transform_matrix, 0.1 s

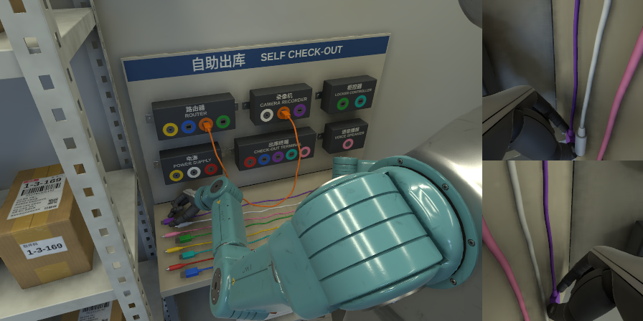R 557 -258 12, -8 -76 -64, 99 -10 0, 10, tips 14 30 125, 15 66 125, 7 43 74. L 617 355 12, 8 76 -64, -100 10 0, 10, tips 14 -29 125, 15 -64 126, 7 -43 74. Base. Camera -62 400 625, 78 -30 -54, -38 -93 -2
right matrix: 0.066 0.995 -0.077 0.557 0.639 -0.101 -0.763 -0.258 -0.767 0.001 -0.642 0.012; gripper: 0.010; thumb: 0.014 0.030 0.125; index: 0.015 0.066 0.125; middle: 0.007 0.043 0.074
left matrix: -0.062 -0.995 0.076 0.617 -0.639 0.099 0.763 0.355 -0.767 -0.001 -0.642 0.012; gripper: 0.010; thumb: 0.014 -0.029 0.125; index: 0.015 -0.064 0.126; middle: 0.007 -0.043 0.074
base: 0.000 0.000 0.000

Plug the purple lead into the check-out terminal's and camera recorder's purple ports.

right matrix: 0.063 0.995 -0.080 0.557 0.640 -0.102 -0.762 -0.259 -0.766 -0.003 -0.643 0.010; gripper: 0.000; thumb: 0.015 0.036 0.125; index: 0.016 0.061 0.125
left matrix: -0.064 -0.995 0.073 0.617 -0.640 0.097 0.762 0.356 -0.766 0.002 -0.643 0.010; gripper: 0.000; thumb: 0.015 -0.035 0.125; index: 0.016 -0.056 0.126
